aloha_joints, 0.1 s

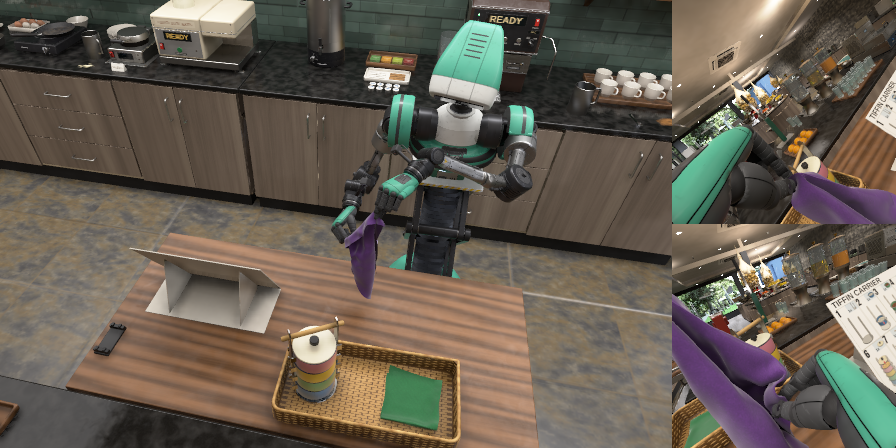R joints 1 19 13 128 19 -55 70, 534 -293 1041, 70 53 -48, 65 -75 12, 0, tips 14 41 126, 16 54 126, 7 45 63, -10 43 56, -22 42 51. L joints 89 -5 -59 72 36 -62 36, 588 -218 1231, 41 -29 -87, -71 50 -50, 0, tips 14 -41 125, 16 -54 126, 6 -45 63, -10 -43 56, -22 -42 51. Torso joints 292. Base. Camera 1593 -157 2103, -73 -13 -67, -19 98 1
[1.555, -0.083, -1.024, 1.257, 0.624, -1.076, 0.629, 0.00, 0.014, -0.041, 0.125, 0.016, -0.054, 0.126, 0.006, -0.045, 0.063, -0.010, -0.043, 0.056, -0.022, -0.042, 0.051, 0.022, 0.326, 0.226, 2.233, 0.335, -0.958, 1.217, 0.00, 0.014, 0.041, 0.126, 0.016, 0.054, 0.126, 0.007, 0.045, 0.063, -0.010, 0.043, 0.056, -0.022, 0.042, 0.051, 0.292, 0.000, 0.000, 0.000]

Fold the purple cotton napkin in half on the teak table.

[1.550, 0.023, -1.085, 1.312, 0.651, -1.062, 0.682, 0.00, 0.018, -0.063, 0.115, 0.021, -0.030, 0.116, 0.006, -0.045, 0.062, -0.010, -0.043, 0.056, -0.021, -0.042, 0.051, 0.130, 0.425, 0.157, 2.211, 0.364, -1.030, 1.152, 0.00, 0.017, 0.067, 0.116, 0.021, 0.029, 0.115, 0.007, 0.045, 0.063, -0.010, 0.044, 0.056, -0.021, 0.042, 0.051, 0.292, 0.000, 0.000, 0.000]
